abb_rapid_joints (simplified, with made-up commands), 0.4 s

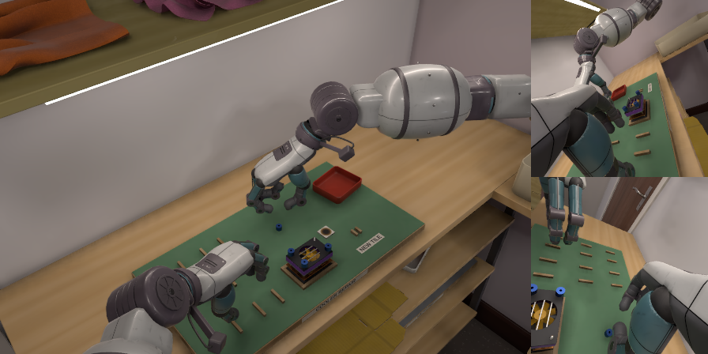R joints 83 38 -75 97 72 -54 -5, 722 -21 89, 0 0 -100, 50 87 0, 11, tips 24 36 133, 26 80 136, 9 54 93. L joints 53 63 -49 114 101 -41 -46, 593 172 97, 12 -32 -94, -32 89 -34, 62, tips 21 -17 153, 34 -98 154, 9 -99 154. Torso joints 501. Base. Camera 135 471 799, 61 -48 -63, -64 -77 -3
T_ROB_R: MoveAbsJ [83.2,38.4,-74.8,97.5,72.4,-53.5,-4.8], v10, fine, tool0;
T_ROB_R: g_MoveTo 10.6;
T_ROB_R: Set_thumb [24.2,36.1,133.3];
T_ROB_R: Set_index [26.4,79.7,135.7];
T_ROB_R: Set_middle [8.7,54.5,92.8];
T_ROB_L: MoveAbsJ [52.6,62.7,-48.6,113.7,101.0,-40.6,-46.0], v10, fine, tool0;
T_ROB_L: g_MoveTo 61.6;
T_ROB_L: Set_thumb [21.2,-16.9,152.9];
T_ROB_L: Set_index [33.6,-98.4,154.4];
T_ROB_L: Set_middle [9.0,-99.3,154.5];
Set_torso [501.5];
Set_base [0.0,0.0,0.0];

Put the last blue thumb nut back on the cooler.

T_ROB_R: MoveAbsJ [81.5,37.5,-76.1,93.9,72.0,-50.6,-7.6], v100, fine, tool0;
T_ROB_R: g_MoveTo 10.8;
T_ROB_R: Set_thumb [23.8,35.5,133.3];
T_ROB_R: Set_index [26.3,80.5,135.7];
T_ROB_R: Set_middle [8.7,54.5,92.9];
T_ROB_L: MoveAbsJ [52.6,62.7,-48.6,113.6,101.0,-40.6,-46.1], v10, fine, tool0;
T_ROB_L: Set_thumb [21.3,-16.2,153.0];
T_ROB_L: Set_index [33.6,-98.7,154.4];
T_ROB_L: Set_middle [9.0,-99.2,154.4];
